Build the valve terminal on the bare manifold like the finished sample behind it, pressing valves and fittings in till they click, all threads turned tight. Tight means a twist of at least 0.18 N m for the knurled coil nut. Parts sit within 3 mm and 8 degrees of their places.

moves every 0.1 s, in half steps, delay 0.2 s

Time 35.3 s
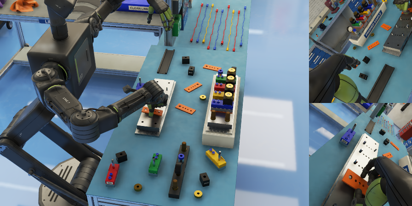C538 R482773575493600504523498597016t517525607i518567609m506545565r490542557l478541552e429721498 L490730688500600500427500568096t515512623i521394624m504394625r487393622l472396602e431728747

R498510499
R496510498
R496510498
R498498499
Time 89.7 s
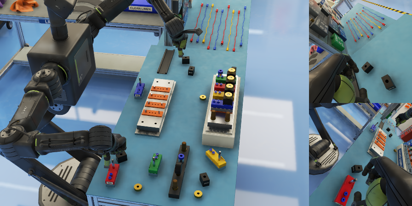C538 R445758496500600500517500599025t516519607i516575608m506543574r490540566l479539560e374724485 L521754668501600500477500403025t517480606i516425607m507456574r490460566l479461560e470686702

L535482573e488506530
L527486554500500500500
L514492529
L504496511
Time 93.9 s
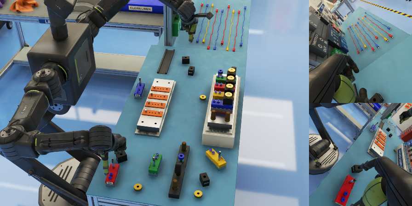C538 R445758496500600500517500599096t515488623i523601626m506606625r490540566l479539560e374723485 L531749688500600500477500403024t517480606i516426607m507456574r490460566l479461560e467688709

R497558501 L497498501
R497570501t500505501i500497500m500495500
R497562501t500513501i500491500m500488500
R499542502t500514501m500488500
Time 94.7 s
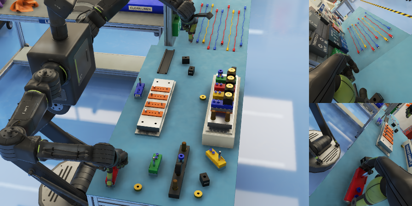C538 R446775496500600500517500599083t515497625i524596626m506595625r490540566l479539560e373725485 L531749687500600500477500403024t517480606i516426607m507456574r490460566l479461560e467688709

Rt501520502i499491501m500491500
Rt501519502m500490500r500500497l501501497
Ri500491501m500489500r500500497
Rt500516501l500500498
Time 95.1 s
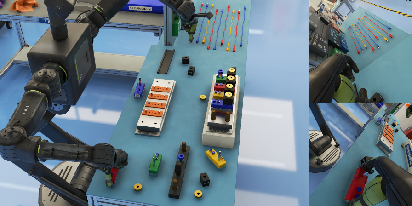C538 R446776496500600500517500599080t516500626i523596627m506595625r490540563l479539556e373725485 L531749687500600500477500403024t517480606i516426607m507456574r490460566l479461560e467688709

Rr500500497l500500498
Rl500500498
hold
Rr499501497l500501498
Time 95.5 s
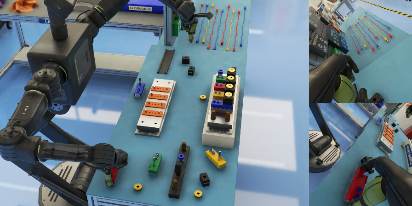C538 R446776496500600500517500599080t516500626i524595627m506595625r491540559l479540553e373725485 L531749687500600500477500403024t517480606i516426607m507456574r490460566l479461560e467688709

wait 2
Rt500508501i500496501m500495500r501500500
Rt500501500i500500501m500500501r501499501l500499501
Rt500498500i500502500m500502500
Rt500497500i500504500m500504500r500500501
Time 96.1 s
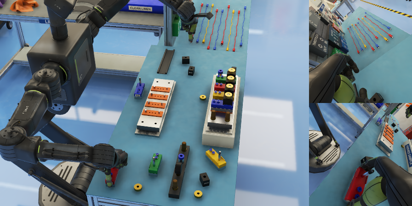C538 R446776496500600500517500599081t516499626i524595627m506595625r490541557l479541552e373725485 L531749687500600500477500403024t517480606i516426607m507456574r490460566l479461560e467688709

Rt500494499i500504499m500510500r500500502l500500502
Rt500494498i500507498r499500503l500500503
Rt500493498i500506498m500506500r500499503
Rt500497499i500502499
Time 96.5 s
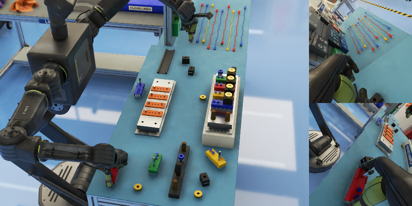C538 R446776496500600500517500599093t515494625i524601626m506602626r491540559l478540553e373725485 L531749687500600500477500403024t517480606i516426607m507456574r490460566l479461560e467688709

R497488501r500501504l500500502
R497472501
R498450504i500504499r499501503
R498430504r500500502l500500502
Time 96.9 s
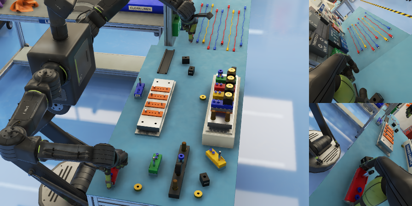C538 R446775496500600500517500599096t515489623i524600626m507605626r491540563l478540556e373725485 L531749687500600500477500403024t517480606i516426607m507456574r490460566l479461560e467688709

R499428502
R499442502r500500501
R496464503l501499501
R496484503l501499501
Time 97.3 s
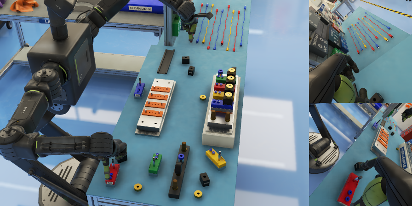C538 R446761496500600500517500599096t515489623i524604625m507605626r490540566l478540558e374724485 L531749687500600500477500403024t517480606i516426607m507456574r490460566l479461560e467688709

hold
R499498502
hold
R499508502
R498524504
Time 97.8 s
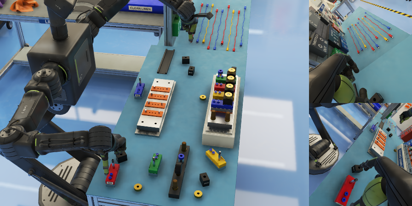C538 R445758496500600500517500599096t515489623i524604625m507605626r490540566l479539559e374724485 L531749687500600500477500403024t517480606i516426607m507456574r490460566l479461560e467688709

R498544504
R498564504
R496566503t500515501i500488501m500489500
R497552501501502498500
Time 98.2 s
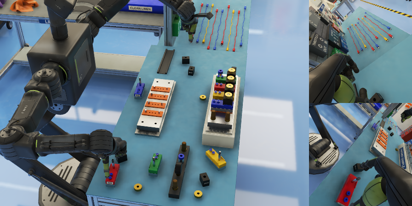C538 R446766497500600500517500599096t515489623i524604625m507605626r490540566l479539559e373724485 L531749687500600500477500403024t517480606i516426607m507456574r490460566l479461560e467688709

R499532502t499513500i500489500m500489499
Rt499499500i500502500m500495500
Rt500508501i500498501m500499500r500500499l500500499
Rt501516501i499493501m500495500r500500497l500500498
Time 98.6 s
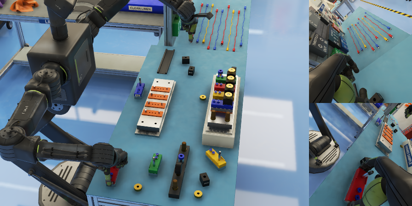C538 R445776497500600500518500598080t515500624i524595625m506595625r490540566l479539559e372725485 L531749687500600500477500403024t517480606i516426607m507456574r490460566l479461560e467688709

Rt502525500i499490501m500492500l501500497
Rt501522500m500490500r500500497
Rt501523500i500489501m500489500r500500497l501501497
Ri500488501r500500497
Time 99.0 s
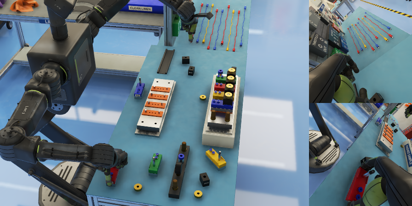C538 R445776497500600500518500598079t515501625i523595626m506595625r490540563l479539557e372725485 L531749687500600500477500403024t517480606i516426607m507456574r490460566l479461560e467688709

Rr500500497l500500498
Rr500500497l500500498
hold
R499486502
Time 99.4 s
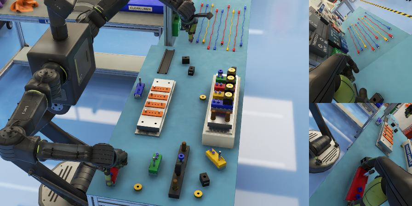C538 R445776497500600500518500598079t515501625i524595626m507595625r490540560l479539554e372725485 L531749687500600500477500403024t517480606i516426607m507456574r490460566l479461560e467688709

R500466504r500501498l500501498
R504446515500506500500
R510436534500514500500
R518436554500522500500r499501499l500501499
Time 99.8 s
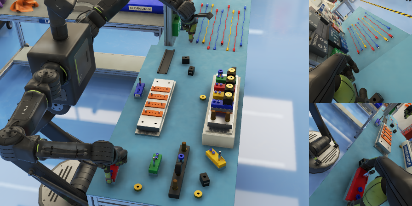C538 R446770498500600500520500598079t515501625i524595626m507595625r490541557l479540552e372724485 L531749687500600500477500403024t517480606i516426607m507456574r490460566l479461560e467688709

R526440573500530500500
R533450588500536500500
R536460594502540501500r500502499
R537468596502542501500
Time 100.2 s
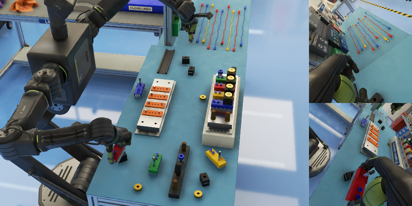C538 R452758512500600499540501592079t515501625i524595626m507595625r490541557l478541551e373724485 L531749687500600500477500403024t517480606i516426607m507456574r490460566l479461560e467688709

R535474596501542498500
R536478598501544498500e542488496 Le500502500
R535482600502544501500e555484496
R538486599502544501500e573478501
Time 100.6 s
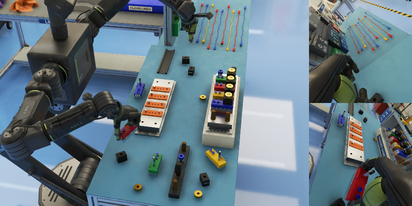C538 R460753533500600499567500574079t515501625i524595626m507595625r490543556l478541551e380722484 L531749687500600500477500403024t517480606i516426607m507456574r490460566l479461560e467688709

R538492599502544501500
R538492599503544499500
R535496600503544499500
R535500600500544500500
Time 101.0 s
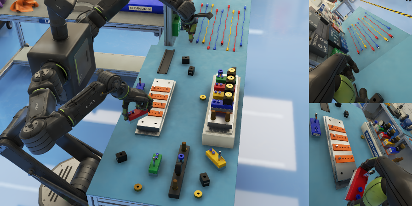C538 R469751555500600500587500549079t515501625i524595626m507595625r490543556l478541551e400717486 L531749687500600500477500403024t517480606i516426607m507456574r490460566l479461560e467688709

R536502598500544500500
R538506599502544501500e630460580
R539510597502544501500e622462596
R537514596500544500500t502523500i499489501e614472608
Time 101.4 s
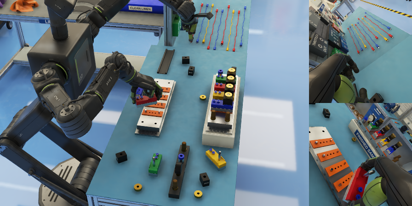C538 R478752576499600500598501518079t515501625i524595626m507595625r490543556l478541551e428709499 L531749688500600500477500403024t517480606i516426607m507456574r490460566l479461560e467688709

R535520596501542498500e601484617
R530528584501538498500e580496609
R523534567500530500500e559508592
R515532543500520500500e537512561
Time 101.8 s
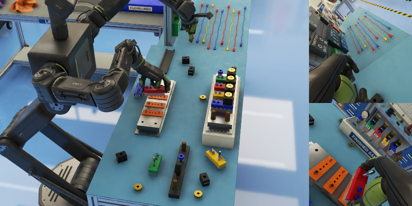C538 R486757596500600500599500487079t516501625i524595626m507595625r490543556l478541551e450705523 L531749688500600500477500403024t517480606i516426607m507456574r490460566l479461560e467688709

R506522519
R500512504503502499500
hold
R496498498
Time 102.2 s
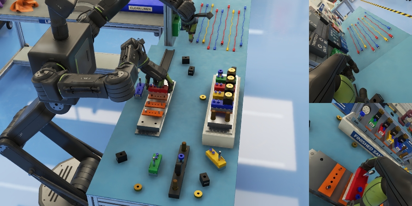C538 R489763603500600500597500478079t516501625i524595626m507595625r490543556l478541551e455708532 L531749688500600500477500403024t517480606i516426607m507456574r490460566l479461560e467688709

hold
hold
hold
hold
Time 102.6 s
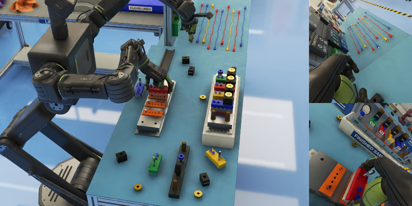C538 R489763603500600500597500478079t516501625i524595626m507595625r490543556l478541551e455708532 L531749688500600500477500403024t517480606i516426607m507456574r490460566l479461560e467688709

R496496494
Rt500523500
hold
hold
R496498498497502501500
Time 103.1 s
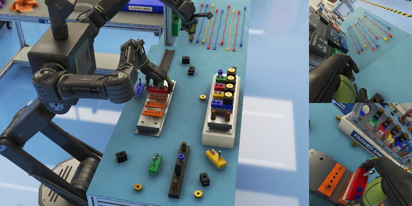C538 R489763602500600500598500478079t516501625i524595626m507595625r490543556l478541551e455708531 L531749688500600500477500403024t517480606i516426607m507456574r490460566l479461560e467688709

R496500500493502501500
R495502502493502501500
R496506500
R496508498
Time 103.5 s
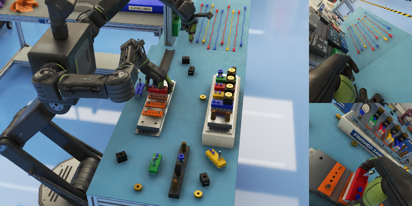C538 R488763602499600497597500477079t516501625i524595626m507595626r490543556l478541551e456707534 L531749688500600500477500403024t517480606i516426607m507456574r490460566l479461560e467688709

R496508498
R498508499
R498510499
R498508499
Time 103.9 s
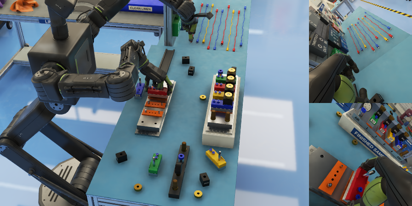C538 R488765602499600496597500476079t516501625i524595626m507595626r490543556l478541551e456708534 L531749688500600500477500403024t517480606i516426607m507456574r490460566l479461560e467688709

R496508498
R497510496
hold
R499498497
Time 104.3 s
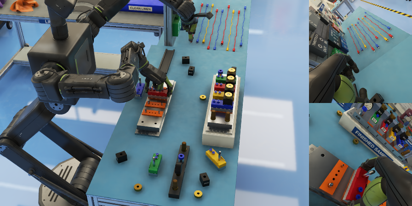C538 R488767602500600497597500476079t516501625i524595626m507595625r490543556l478541551e456709534 L531749688500600500477500403024t517480606i516426607m507456574r490460566l479461560e467688709

hold
hold
hold
hold
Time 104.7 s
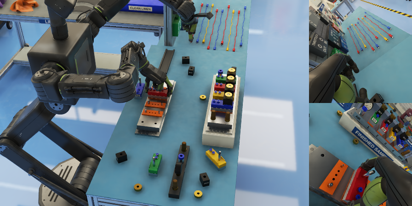C538 R488767602499600497597500476079t516501625i524595626m507595625r490543556l478541551e456709534 L531749688500600500477500403024t517480606i516426607m507456574r490460566l479461560e467688709

hold
R496508498t501529498i499486501m499486499
R496518498t502546492i499477500m499477497r500500501l500500501
R496524498t503556487i498472499m499473496
R497530496i499471499m499472496
R497530496t504557486r500500499
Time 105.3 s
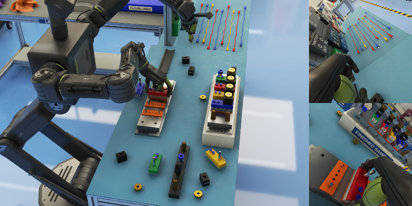C538 R488767602500600497597499476078t515501625i523594626m506594625r490543556l478541551e457710534 L531749688500600500477500403024t517480606i516426607m507456574r490460566l479461560e467688709

Rm500473496l500500499
hold
hold
R497514496
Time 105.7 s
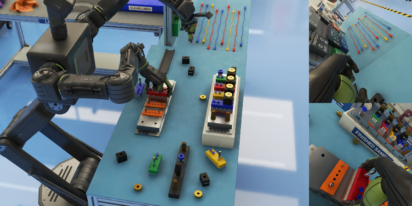C538 R488768603501600497597498476077t514502624i524594626m506594625r490543556l478541551e457710534 L530749688500600500477500403024t517480606i516426607m507456574r490460566l479461560e467688709

R497504496
R497498496
R497492496
R497490496
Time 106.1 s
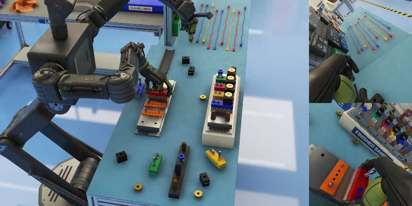C538 R488767602500600496597499476077t515501624i524593626m507594625r490543556l478541551e457710534 L531749688500600500477500403024t517480606i516426607m507456574r490460566l479461560e467688709

hold
hold
R496496498500500500500
hold
hold
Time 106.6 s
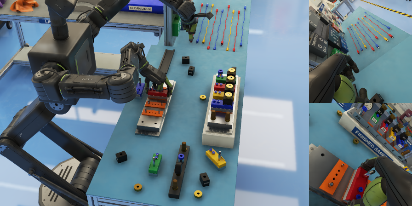C538 R488767602500600496597499476077t516502625i524594626m507594625r490543556l478541551e457710534 L531749688500600500477500403024t517480606i516426607m507456574r490460566l479461560e467688709

hold
R496496498500500500500
hold
hold
hold
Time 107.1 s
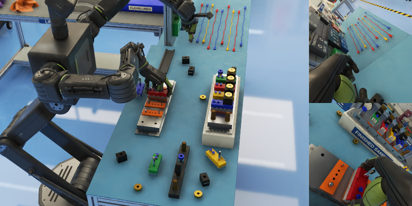C538 R488767602501600496597498476077t516502625i524594626m507594625r490543556l478541551e457710534 L531749688500600500477500403024t517480606i516426607m507456574r490460566l479461560e467688709

R498498499t501541494i498479500m499480498
Rt500512500i499494500m500494500
Rt500499500i500501500m500501500
Rt500497500i500503500m500503500
Rt500494500i500505501m500505500r500500501
R496498498t500490499i500509499m500509500r500499502l500499501
Rt500493499i500505499m500506500r500498506l501498505
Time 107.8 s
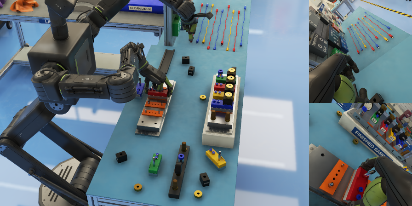C538 R488767602501600496597498476083t515499624i524597626m507597625r490543556l478541551e457710534 L531749688500600500477500403024t517480606i516426607m507456574r490460566l479461560e467688709

Rt500497500m499501500r500499504l501499504
Rt500501500i500498500r500497505l501499506
R499494497502500501500t500502501i500498500r500498504
R499492497501500503500m500499500l501499504
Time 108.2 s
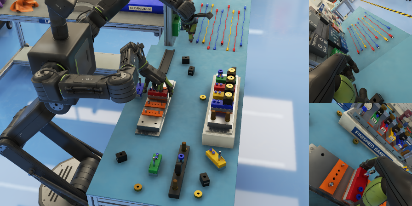C538 R488767602501600496597498476096t515491624i524603625m506603625r490541561l478540555e457710534 L531749688500600500477500403024t517480606i516426607m507456574r490460566l479461560e467688709

Rr500500502l500500502
Rr500501501
Rr500501501l500500501
R498492499t500496499i500504500m500504500r500501501
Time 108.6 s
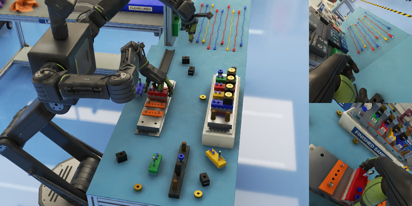C538 R488767602499600496597500476093t515493625i524601625m506601625r490540565l478539559e457710534 L531749688500600500477500403024t517480606i516426607m507456574r490460566l479461560e467688709

R498470499
R496446498500496500500t500497499m500503500
R490436502500486500500
R484438510502472501500
R478452518502454501500
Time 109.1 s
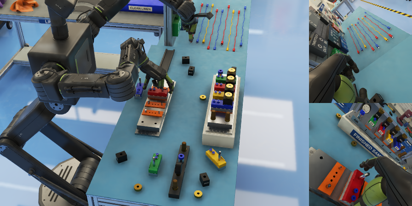C538 R488759602499600496598500479096t515489624i524605625m506605625r490540566l478539560e455705533 L531749688500600500477500403024t517480606i516426607m507456574r490460566l479461560e467688709

R471470522502442501500e484496470
R468484524502434501500e486508466
R465494525502428501500e487520467
R464504527504424502500
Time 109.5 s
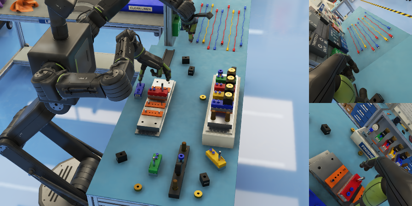C538 R483750607499600497599501515096t515489623i524605625m506605625r490540566l478539560e452704527 L531749688500600500477500403024t517480606i516426607m507456574r490460566l479461560e467688709

R463508529504424502500
R463512529502424501500
R463516529503424499500
R467520526504428500500
